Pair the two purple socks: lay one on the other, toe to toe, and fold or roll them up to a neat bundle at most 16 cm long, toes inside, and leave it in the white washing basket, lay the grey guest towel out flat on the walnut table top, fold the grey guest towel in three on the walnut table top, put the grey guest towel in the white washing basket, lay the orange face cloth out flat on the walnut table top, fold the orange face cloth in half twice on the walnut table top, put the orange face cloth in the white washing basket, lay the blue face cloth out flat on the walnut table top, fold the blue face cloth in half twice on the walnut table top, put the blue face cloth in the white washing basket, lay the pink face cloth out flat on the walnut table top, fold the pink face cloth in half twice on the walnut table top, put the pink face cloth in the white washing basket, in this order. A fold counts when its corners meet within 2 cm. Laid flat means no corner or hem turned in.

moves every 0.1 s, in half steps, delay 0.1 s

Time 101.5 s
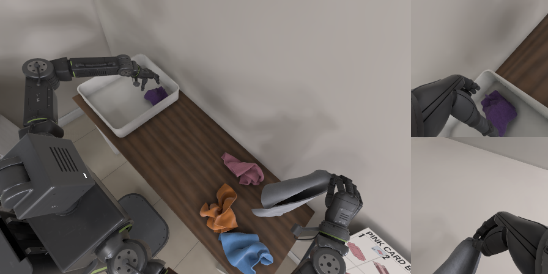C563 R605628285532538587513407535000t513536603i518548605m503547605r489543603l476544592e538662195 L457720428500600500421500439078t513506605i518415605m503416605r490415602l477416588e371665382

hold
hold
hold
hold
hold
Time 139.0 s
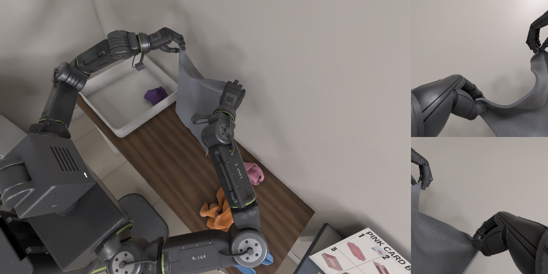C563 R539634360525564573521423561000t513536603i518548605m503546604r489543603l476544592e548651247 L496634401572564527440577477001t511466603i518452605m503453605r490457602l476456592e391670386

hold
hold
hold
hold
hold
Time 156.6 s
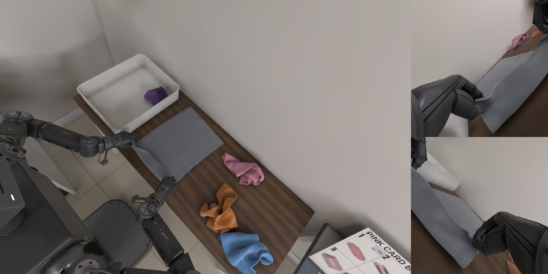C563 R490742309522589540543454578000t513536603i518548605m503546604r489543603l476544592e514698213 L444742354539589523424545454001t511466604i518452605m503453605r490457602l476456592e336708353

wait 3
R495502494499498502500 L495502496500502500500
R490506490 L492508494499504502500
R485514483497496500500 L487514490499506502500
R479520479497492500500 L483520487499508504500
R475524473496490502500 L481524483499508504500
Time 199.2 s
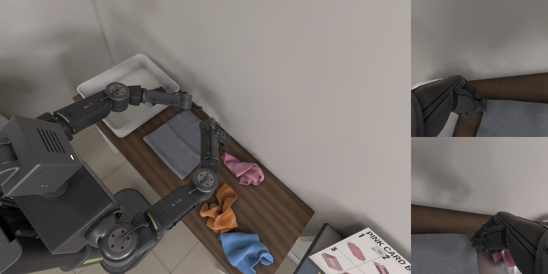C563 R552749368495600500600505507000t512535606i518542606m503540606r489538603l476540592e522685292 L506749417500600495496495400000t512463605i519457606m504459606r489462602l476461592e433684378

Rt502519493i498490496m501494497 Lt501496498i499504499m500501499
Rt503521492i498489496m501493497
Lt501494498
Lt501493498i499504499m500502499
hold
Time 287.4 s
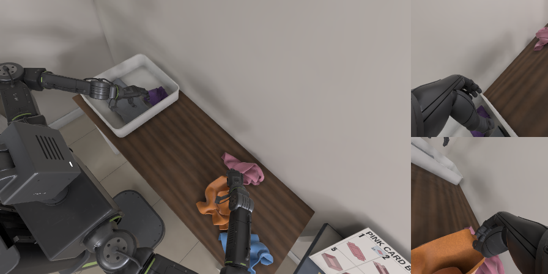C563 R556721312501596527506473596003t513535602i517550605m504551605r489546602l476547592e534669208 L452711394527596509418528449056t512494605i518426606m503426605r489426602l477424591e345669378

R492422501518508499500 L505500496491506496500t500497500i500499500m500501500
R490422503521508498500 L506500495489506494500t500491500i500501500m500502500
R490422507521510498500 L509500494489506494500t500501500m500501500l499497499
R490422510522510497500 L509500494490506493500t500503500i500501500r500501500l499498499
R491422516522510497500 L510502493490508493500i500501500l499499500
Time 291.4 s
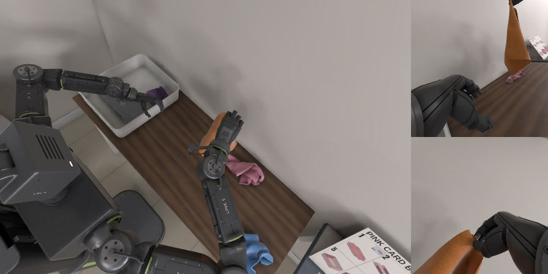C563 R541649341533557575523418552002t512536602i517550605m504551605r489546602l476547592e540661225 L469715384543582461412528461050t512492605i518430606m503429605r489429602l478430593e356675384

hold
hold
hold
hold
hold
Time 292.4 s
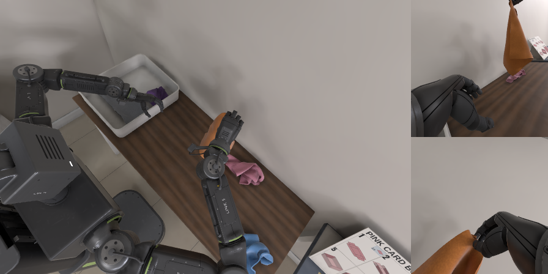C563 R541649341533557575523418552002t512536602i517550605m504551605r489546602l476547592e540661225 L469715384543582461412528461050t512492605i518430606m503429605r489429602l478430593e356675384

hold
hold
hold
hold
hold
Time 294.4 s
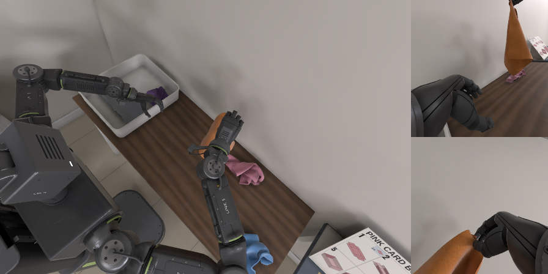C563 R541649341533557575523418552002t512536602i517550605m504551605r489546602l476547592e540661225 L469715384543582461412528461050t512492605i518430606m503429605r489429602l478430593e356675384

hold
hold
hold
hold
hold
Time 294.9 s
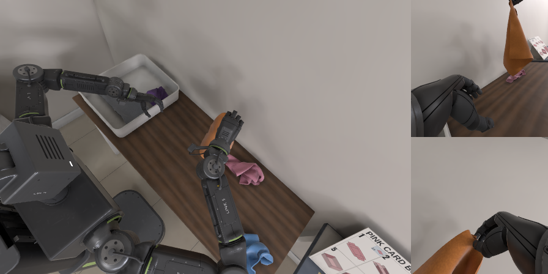C563 R541649341533557575523418552002t512536602i517550605m504551605r489546602l476547592e540661225 L469715384543582461412528461050t512492605i518430606m503429605r489429602l478430593e356675384

hold
hold
hold
hold
hold
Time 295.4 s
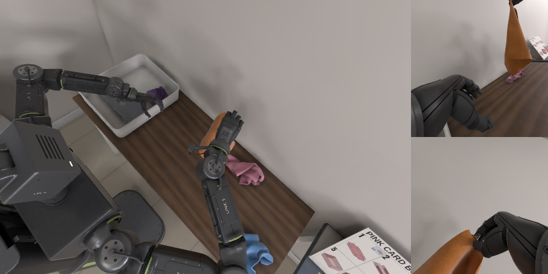C563 R541649341533557575523418552002t512536602i517550605m504551605r489546602l476547592e540661225 L469715384543582461412528461050t512492605i518430606m503429605r489429602l478430593e356675384

hold
hold
hold
hold
hold
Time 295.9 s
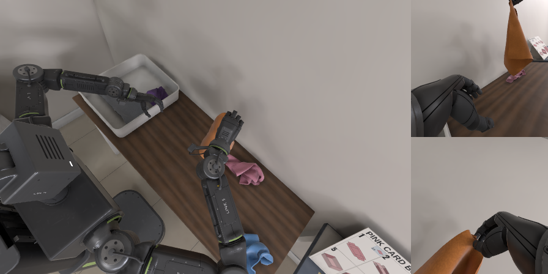C563 R541649341533557575523418552002t512536602i517550605m504551605r489546602l476547592e540661225 L469715384543582461412528461050t512492605i518430606m503429605r489429602l478430593e356675384

hold
hold
hold
hold
hold
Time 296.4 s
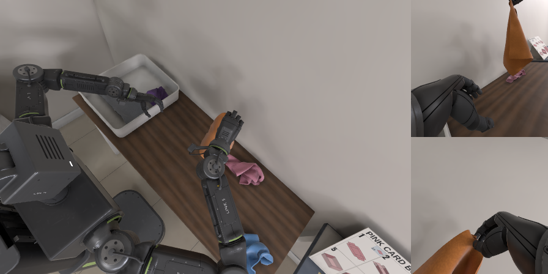C563 R541649341533557575523418552002t512536602i517550605m504551605r489546602l476547592e540661225 L469715384543582461412528461050t512492605i518430606m503429605r489429602l478430593e356675384

hold
hold
hold
hold
hold
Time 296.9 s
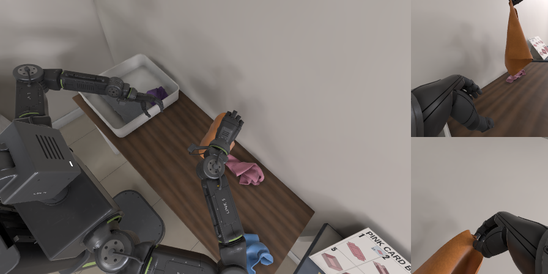C563 R541649341533557575523418552002t512536602i517550605m504551605r489546602l476547592e540661225 L469715384543582461412528461050t512492605i518430606m503429605r489429602l478430593e356675384

hold
hold
hold
hold
hold
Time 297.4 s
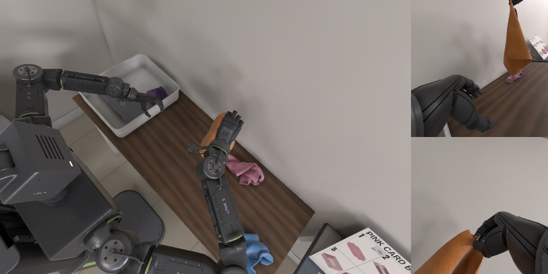C563 R541649341533557575523418552002t512536602i517550605m504551605r489546602l476547592e540661225 L469715384543582461412528461050t512492605i518430606m503429605r489429602l478430593e356675384

hold
hold
hold
hold
hold
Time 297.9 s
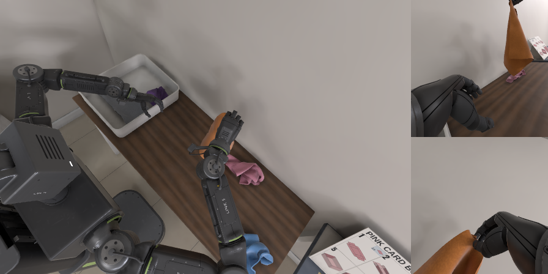C563 R541649341533557575523418552002t512536602i517550605m504551605r489546602l476547592e540661225 L469715384543582461412528461050t512492605i518430606m503429605r489429602l478430593e356675384

hold
R498500499496498502500 L502498497497502500500
R496500499492494504500 L507498498493502500500
R494502501484490505500 L514498495484506498500
R490504503477484508500 L520498493478508499500
R488502503473478509500 L526498492473508499500t500499500
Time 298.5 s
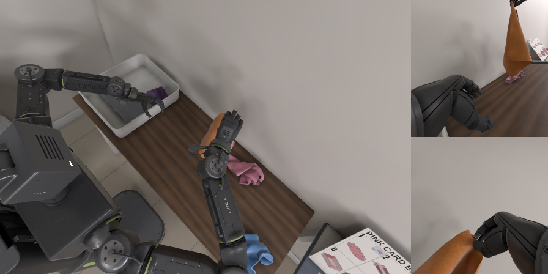C563 R540650342529563572523422558002t513536602i517550605m504551605r489546602l476547592e540658225 L470715384542579456412526461050t512492605i518430606m503429605r489429602l478430593e358677385

R485502504473476509500 L528496493471508498500
R483502502474474508500 L528496493471508498500
R483502502475474506500 L528496493472508497500
R483502502476472505500 L526498492474506498500
R485502504479472504500 L526498492474506498500r500501500
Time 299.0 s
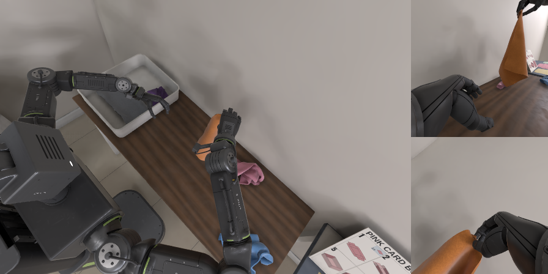C563 R536652343510579560513439578002t513535603i517550605m504550605r489546602l476547592e539652226 L477714382539565435409518462050t512492605i518430606m503429605r489429602l478430593e366683387

R482502504483472502500r500499500 L526498492474506498500l499498499
R482502504486470502500 L526498492476506499500l499498499
R482502504490470500500 L526498492476504499500
R482504504490468500500 L526498492478504499500
R482504504491468498500 L523498492478502499500e533516503
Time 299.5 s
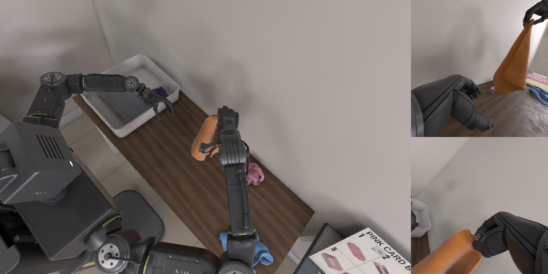C563 R532653344497585552495448585002t513535603i517550605m504550605r489545602l476547592e540651231 L483713380537551422408511464050t512492605i518430606m503429605r489429602l477431593e374688387

R480502503491466498500 L524500491478504499500e532516501
R479502504493466500500 L524500491478502499500i500501500m500501500
R479502504496464499500e505510534 L523498493478502499500
R479502504496464499500 L523498493480502500500
R479502504497464498500 L522498491480502500500
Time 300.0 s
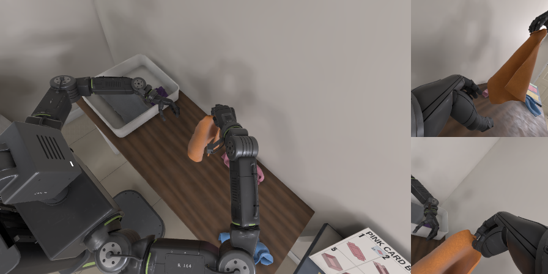C563 R528654345486588545474452584002t514535603i517549605m504549605r489545602l476547592e541653237 L488713378535538415407506464049t512492605i518430606m503430606r489429602l477431593e380692387

R478502506494462498500l500499500 L522500491481502498500e530528493
R478502506497462498500 L522500491481502498500e532532491
R480502507497462498500i500493498 L522498491483502500500e530530490
R481502506498464499500 L519498492484502501500e527526491
R483500502500470500500 L516498492487500500500e522522491
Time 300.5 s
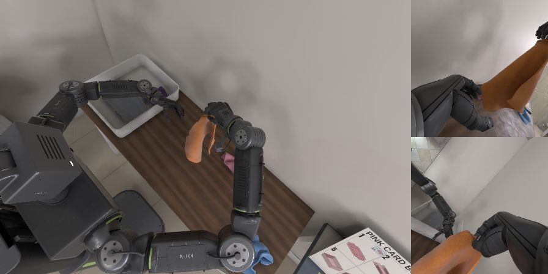C563 R524655346475590537450456574002t515535603i517549605m504549604r489545602l476546592e541656248 L493713377534526409406502466049t512492605i518430606m503430606r489429602l477431593e386697386

R486500502500480500500 L509498494e516518492
R490498500500490500500t499510496 L505498496496500499500
hold
hold
hold
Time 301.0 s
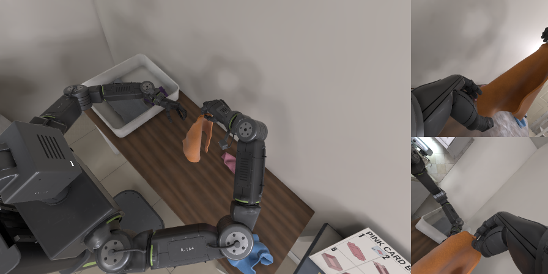C563 R521655347471590534442456568002t515535603i518549605m504549604r489545602l476546592e541656251 L495713376533521408406500466049t512492605i518430606m503430606r489429602l477431593e388700385

Ri500493497
hold
hold
hold
hold
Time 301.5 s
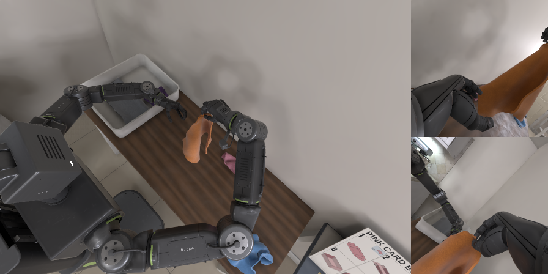C563 R522655347471590534442456568002t515535603i518549605m504549604r489545602l476546592e541656251 L495713376533521408406500466049t512492605i518430606m503430606r489429602l477431593e388700385

hold
hold
hold
hold
hold
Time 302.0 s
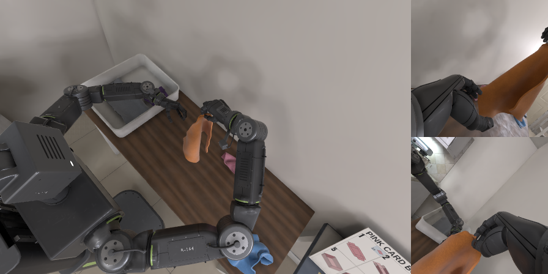C563 R522655347471590534442456568002t515535603i518549605m504549604r489545602l476546592e541656251 L495712376533521408406500466049t512492605i518430606m503430606r489429602l477431593e388700385

hold
hold
hold
hold
hold
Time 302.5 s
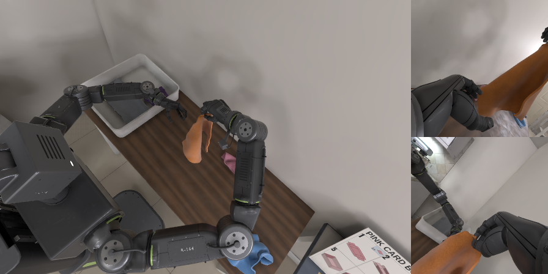C563 R522655347471590534442456568002t515535603i518549605m504549604r489545602l476546592e541656251 L495712376533521408406500466049t512492605i518430606m503430606r489429602l477431593e388700385

hold
hold
hold
hold
hold
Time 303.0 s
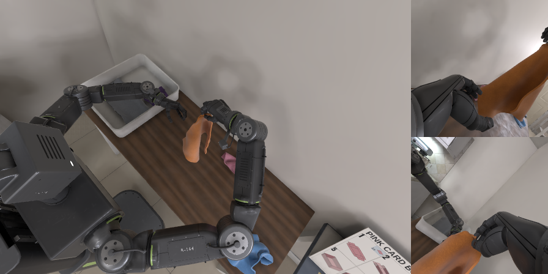C563 R522655347471590534442456568002t515535603i518549605m504549604r489545602l476546592e541656251 L495712376533521408406500466049t512492605i518430606m503430606r489429602l477431593e388700385

hold
hold
hold
hold
hold
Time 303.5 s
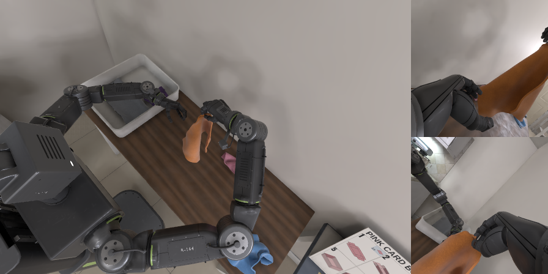C563 R522655347471590534442456568002t515535603i518549605m504549604r489545602l476546592e541656251 L495712376533521408406500466049t512492605i518430606m503430606r489429602l477431593e388700385

hold
hold
hold
hold
hold
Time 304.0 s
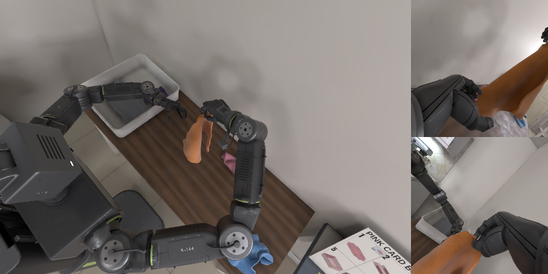C563 R522655347471590534442456568002t515535603i518549605m504549604r489545602l476546592e541656251 L495712376533521408406500466049t512492605i518430606m503430606r489429602l477431593e388700385

hold
hold
hold
hold
hold
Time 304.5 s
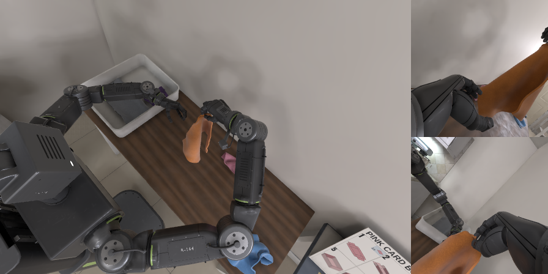C563 R522655347471590534442456568002t515535603i518549605m504549604r489545602l476546592e541656251 L495712376533521408406500466049t512492605i518430606m503430606r489429602l477431593e388700385

hold
hold
hold
hold
L500496490t500499500r500501500l500498499
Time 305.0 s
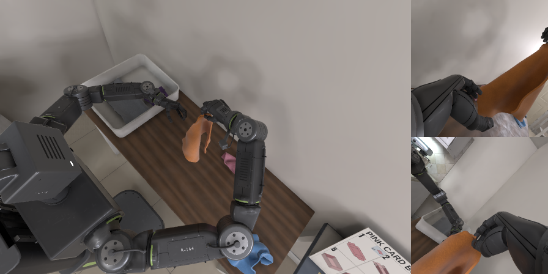C563 R522655347471590534442456568002t515535603i518549605m504549604r489545602l476546592e541656251 L495712376533521408406500466049t512492605i518430606m503430606r489429602l477431593e388700385

L503494480498500499500i500501500m500501500l500496499
L506488462494500498500t500496500i500502500m500502500r500501500l499498498
L511484448492500497500t500498500r500502500l499496499
L514482438492500497500t500496500i500502500m500502500l499501499
L515484436492500497500t500499500i500501500m500501500l500501499
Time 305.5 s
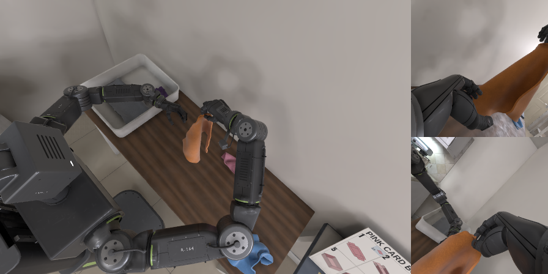C563 R522655347471590534442456568002t515535603i518549605m504549604r489545602l476546592e541656251 L497710369534518408406500466045t513489605i518432606m503432606r490431602l477428592e388701384

L516488439l500500499
L516492442494500498500m500501500r500501500l500501500
L517496445e514504498
L515496446496500499500t500499500i500501500r500501500l500502500e517504498
L516496449497500498500t500499500e517504498
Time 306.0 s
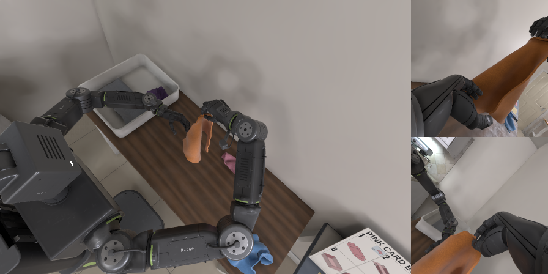C563 R522655347471590534442456568002t515535603i518549605m504549604r489545602l476546592e541656251 L501708356534513407406500466042t513488605i518433606m503433606r490432602l477431592e390702383

L515498451497500498500m500501500r500501500l500501500
L515498454i500501500
L513498460
L510498467
L506500479
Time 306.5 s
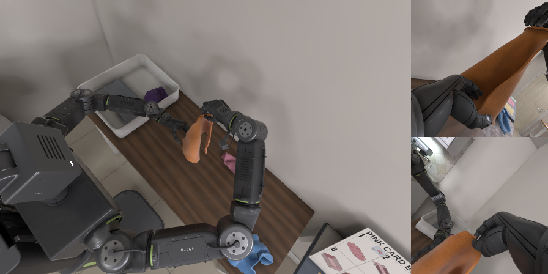C563 R522655347471590534442456568002t515535603i518549605m504549604r489545602l476546592e541656251 L505708346534511407406500466041t513487605i518434606m503434606r490433602l477432592e394703383

L503498490
hold
hold
hold
hold
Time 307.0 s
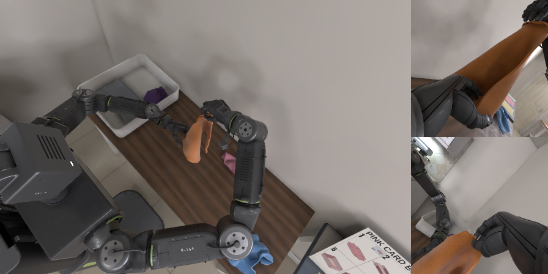C563 R522655347471590534442456568002t515535603i518549605m504549604r489545602l476546592e541656251 L506708345534511407406500466040t513487605i518434606m503434606r490433602l477432592e394703383

hold
L496500499
hold
hold
L498498499
hold
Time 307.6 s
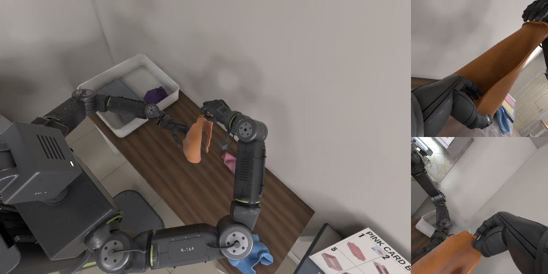C563 R522655347471590534442456568002t515535603i518549605m504549604r489545602l476546592e541656251 L505708345534511407406500466040t513487605i518434606m503434606r490433602l477432592e394703383

hold
hold
hold
hold
hold
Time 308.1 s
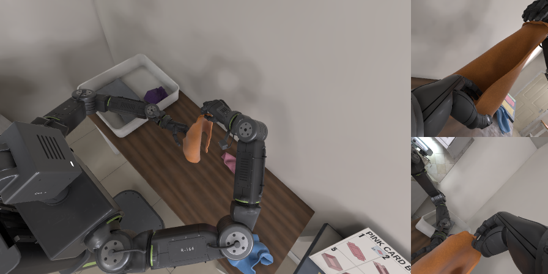C563 R522655347471590534442456568002t515535603i518549605m504549604r489545602l476546592e541656251 L505708345534511407406500466040t513487605i518434606m503434606r490433602l477432592e394703383

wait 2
Li500501500m500501500r500501500
Lt500497500i500502500r500502500l500502500
Lt500492499i500505499m500503499r500505500l500506500
Lt500495500i500505500m500506500r500505500l500505500
Lt500498500i500502500m500501500r500504500l500504500
Lt500494499i500504500m500502500
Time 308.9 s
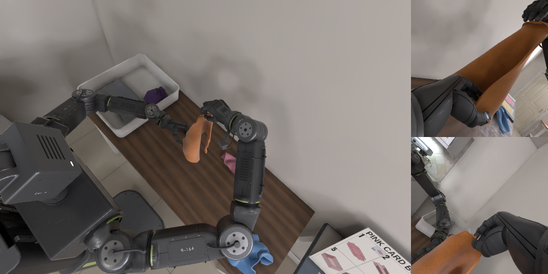C563 R522655347471590534442456568002t515535603i518549605m504549604r489545602l476546592e541656251 L505708345534511407406500466030t513481604i518439605m503438605r490439602l477438592e394703383

Lt500499500i500502500r500503500l500503500
Lt500495499i500504499m500503499r500505500l500504500
Lt500500501i500503500m500503500r500503500l500502500
Lt500498500m500504500r500502500l500502500
Lt500501500i500499500m500499500
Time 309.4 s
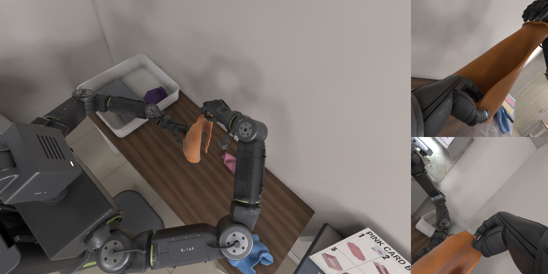C563 R522655347471590534442456568002t515535603i518549605m504549604r489545602l476546592e541656251 L505708345534511407406500466022t513478604i518444605m503442605r490444602l477442592e394703383

Lt500493498i500503499m500501499
Lt500499500i500501500m500502500
Lt500497500i500502500m500501500
Lt501494499i500504500m500502500r500504500l500504500
Lt500498501i500503501m500504501
hold
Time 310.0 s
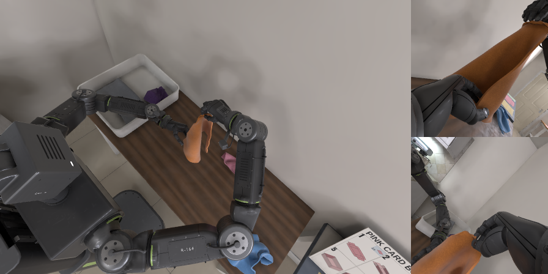C563 R522655347471590534442456568002t515535603i518549605m504549604r489545602l476546592e541656251 L505708345534511407406500466013t513471604i518448605m503445605r490447602l476445592e394703383

Lt499503501i500501500m500499500r500503500l500502500
Lt500501500i500502499m500501499r500501500
Lt500499500r500504500l500504500
Lt500493498i500504499m500503499r500505500l500505500
Lt500498500i500501500m500502500r500501500l501501500
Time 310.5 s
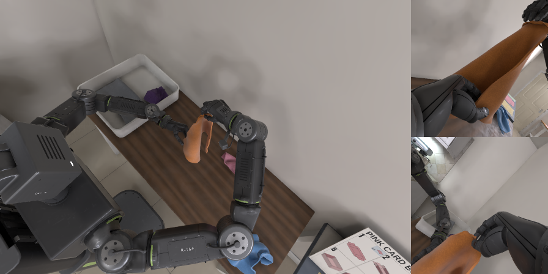C563 R522655347471590534442456568002t515535603i518549605m504549604r489545602l476546592e541656251 L505708345534511407406500466010t513471604i517450605m503447605r490452603l476450592e394703383

Lt500499500i500499501m500499501r500501500l501501500
Lt500495498i500501499m500501500l500501500
Lt501488496i500506498m500503499r500502500l500502500
Lt501487496i500507498
hold
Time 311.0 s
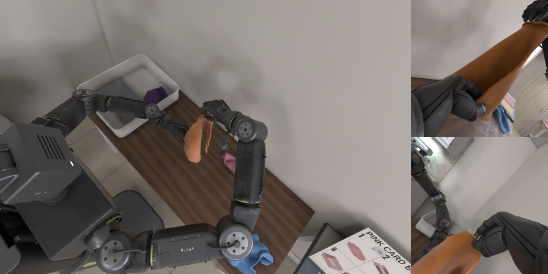C563 R522655347471590534442456568002t515535603i518549605m504549604r489545602l476546592e541656251 L505708345534511407406500466002t513465603i518452605m503449604r490453603l477452592e394703383

Lm500502499l500501500
Lt501490496i499507497m500503499r500501500
Lr500502500l500501500
Ll500501500
Li500507498
hold
